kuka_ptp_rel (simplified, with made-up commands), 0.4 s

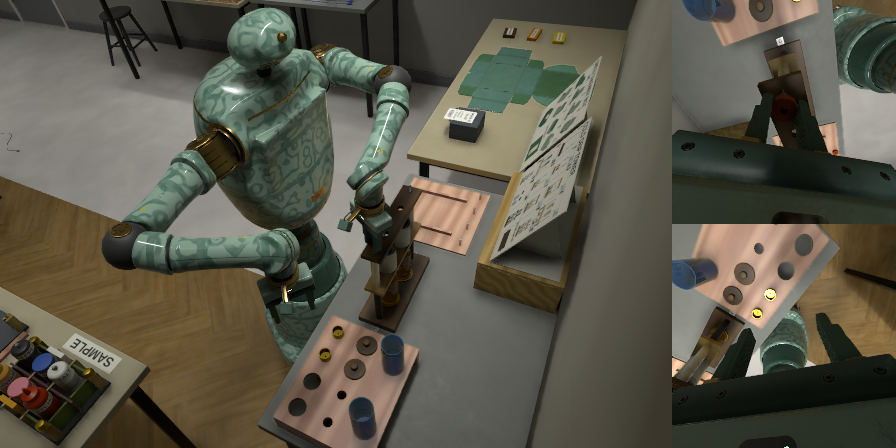R joints 123 79 -123 118 -118 101 -140, 373 -392 356, -1 0 -100, -55 -83 1, 72. L joints 107 -14 -109 68 137 -89 -10, 423 -130 353, 0 1 -100, -92 40 0, 27. Torso joints 399. Base. Camera 866 -772 1234, -46 53 -72, 82 56 -11

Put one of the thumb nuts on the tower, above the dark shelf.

R: PTP_REL {A1 -0.02, A2 -0.05, A3 0.00, A4 -0.03, A5 0.02, A6 -0.02, A7 0.02}
L: PTP_REL {A1 -1.13, A2 -0.17, A3 -0.47, A4 -0.15, A5 -1.19, A6 0.81, A7 -0.15}
L: GRIP(17.1)
